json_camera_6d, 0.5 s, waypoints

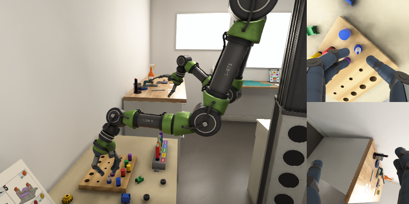R 82 -111 1376, -62 36 69, -40 -91 12, 126, tips 0 -75 146, 12 74 147, -12 74 147. L -193 289 832, 5 95 30, -88 19 -44, 30, tips 0 24 146, 12 -23 146, -12 -23 146. Base. Camera 594, 0 -96 -28
{"right": {"position": [0.082, -0.111, 1.376], "rotation": [-0.673, 0.200, -0.713, -0.398, -0.909, 0.121], "gripper": 0.126, "thumb": [0.000, -0.075, 0.146], "index": [0.012, 0.074, 0.147], "middle": [-0.012, 0.074, 0.147]}, "left": {"position": [-0.193, 0.289, 0.832], "rotation": [0.477, 0.243, -0.845, -0.877, 0.191, -0.440], "gripper": 0.030, "thumb": [0.000, 0.024, 0.146], "index": [0.012, -0.023, 0.146], "middle": [-0.012, -0.023, 0.146]}, "base": [0.000, 0.000, 0.000]}

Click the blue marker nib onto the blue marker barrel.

{"right": {"position": [0.082, -0.111, 1.376], "rotation": [-0.673, 0.200, -0.713, -0.397, -0.910, 0.120], "gripper": 0.126, "thumb": [0.000, -0.075, 0.146], "index": [0.012, 0.074, 0.147], "middle": [-0.012, 0.074, 0.147]}, "left": {"position": [-0.193, 0.324, 0.842], "rotation": [0.484, 0.245, -0.840, -0.874, 0.186, -0.449], "gripper": 0.012, "thumb": [0.000, 0.015, 0.146], "index": [0.012, -0.014, 0.146], "middle": [-0.012, -0.014, 0.146]}, "base": [0.000, 0.000, 0.000]}
